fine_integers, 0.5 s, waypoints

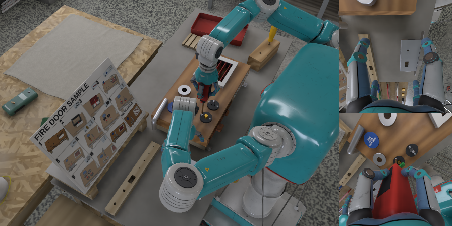R 345 127 273, -1 2 -100, -98 -17 0, 35, tips 0 -24 121, 24 0 122, 0 24 122, -24 0 122. L 295 328 204, 0 0 -100, -60 -80 0, 126, tips 0 73 123, 73 0 123, 0 -73 123, -73 0 123. Base. Camera -56 842 1229, 37 -47 -80, -79 -62 -1
34468,12651,27278,-23961,20103,289,3476,0,-2437,12132,2414,0,12184,0,2380,12183,-2403,0,12195,29466,32817,20368,-29806,9894,64,12610,0,7319,12292,7275,0,12288,0,-7271,12302,-7300,0,12331,0,0,0

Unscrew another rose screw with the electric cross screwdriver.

34427,12580,26532,-24048,20107,261,1999,0,568,10187,-1769,100,8846,0,-1807,8846,1799,0,8898,29549,32856,20328,-29814,9894,79,12610,0,7325,12290,7285,0,12233,0,-7289,12292,-7292,0,12337,4,0,6
